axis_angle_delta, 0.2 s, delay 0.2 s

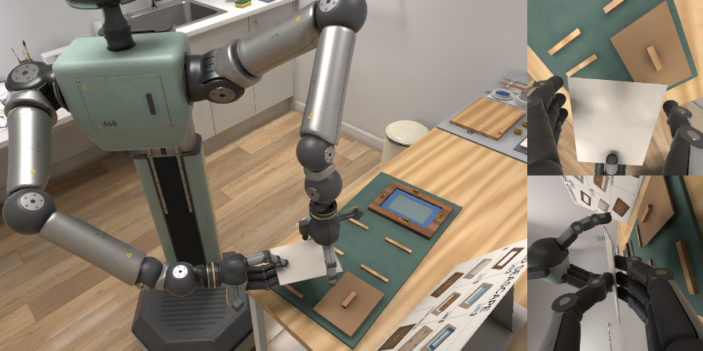R 415 355 121, -17 98 -10, 0 -11 -99, 0, tips 0 -9 144, 23 5 147, 0 5 147, -23 5 147. L 396 457 128, -4 3 -100, 99 16 -3, 124, tips 0 72 145, 23 -70 146, 0 -70 147, -23 -70 146. Base. Camera 1032 339 904, -78 -1 -63, 3 100 -6

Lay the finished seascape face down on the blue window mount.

right position: 0.0 0.0 0.0; thumb: 0.0 0.9 -0.4; index: 0.0 -0.6 -0.2; middle: 0.0 -0.6 -0.2; ring: 0.0 -0.6 -0.2
left position: 0.0 0.0 0.0; gripper: 10.6; thumb: 0.0 -0.7 0.0; index: 0.0 1.3 0.0; middle: 0.0 1.1 0.0; ring: 0.0 1.2 0.0
base: 0.0 0.0 0.0
